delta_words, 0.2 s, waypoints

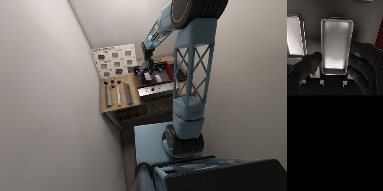R 34 682 690, 0 100 0, -97 0 -25, 50, tips 0 -37 175, 30 36 178, 0 36 178, -30 36 178. Base. Camera 795, 0 84 54, 100 0 0

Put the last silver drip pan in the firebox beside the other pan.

R down 34 tipaway 0 close 15t500527491i500485496m500485496r500485496 B500500500
